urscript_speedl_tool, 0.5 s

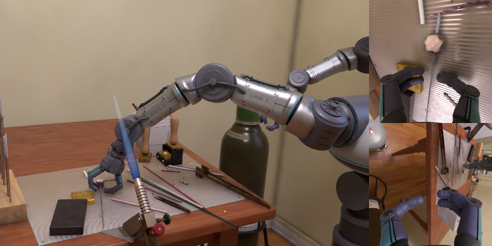R 249 323 1146, -58 71 -40, -58 -70 -40, 18, tips 0 -15 84, 8 14 84, -8 14 85. L -179 437 903, -40 91 -7, 89 40 23, 16, tips 0 14 84, 8 -13 85, -8 -13 85. Camera 446, 1 27 96, 100 -5 0

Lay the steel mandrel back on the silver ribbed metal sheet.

speedl(in_tool([0.000, 0.000, 0.000, 0.00, 0.00, 0.00]), a=5) # right
rq_move(199) # right
set_thumb([0.000, 0.000, 0.000]) # right
set_index([0.000, 0.000, 0.000]) # right
set_middle([0.000, 0.000, 0.000]) # right
speedl(in_tool([0.003, 0.038, -0.087, 0.00, 0.00, 0.00]), a=5) # left
rq_move(205) # left
set_thumb([0.000, 0.000, 0.000]) # left
set_index([0.000, 0.000, 0.000]) # left
set_middle([0.000, 0.000, -0.002]) # left
